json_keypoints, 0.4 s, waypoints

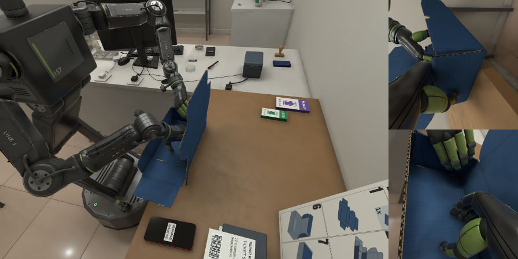R 501 -58 17, -2 2 -100, 59 81 0, 52, tips 15 13 124, 20 80 125, 4 79 124, -12 82 122, -28 85 109. L 526 105 45, 75 -6 -65, 9 100 1, 4, tips 17 -53 121, 22 -71 124, 4 -72 124, -12 -72 121, -28 -73 109. Base. Camera 708 -509 609, -20 67 -72, 97 24 -6
{"right": {"points": [503.7, -60.3, 137.4, 479.7, -87.2, 17.4, 521.8, -29.2, 17.4], "thumb": [14.7, 13.1, 124.2], "index": [20.5, 80.3, 124.6], "middle": [3.9, 79.2, 124.0], "ring": [-12.5, 82.3, 121.9], "little": [-27.5, 84.7, 108.8]}, "left": {"points": [435.2, 112.2, 123.6, 526.7, 117.1, 45.3, 524.7, 93.4, 45.0], "thumb": [16.6, -52.5, 121.2], "index": [21.6, -71.1, 124.4], "middle": [4.2, -71.5, 124.4], "ring": [-12.1, -71.7, 121.3], "little": [-27.7, -72.8, 109.3]}, "base": [0.0, 0.0, 0.000]}

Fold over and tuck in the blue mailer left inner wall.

{"right": {"points": [500.9, -60.0, 118.0, 472.8, -91.8, -0.1, 516.0, -32.2, -3.5], "thumb": [15.2, 13.6, 124.2], "index": [20.5, 81.3, 125.6], "middle": [4.0, 81.7, 125.0], "ring": [-12.5, 82.5, 121.9], "little": [-27.6, 84.8, 108.7]}, "left": {"points": [436.0, 110.5, 120.9, 528.0, 112.8, 43.2, 526.2, 92.7, 43.2], "thumb": [17.6, -79.5, 104.2], "index": [20.9, -57.6, 121.1], "middle": [4.1, -63.2, 121.8], "ring": [-12.1, -67.7, 120.3], "little": [-27.7, -73.1, 109.3]}, "base": [0.0, -0.1, -0.001]}
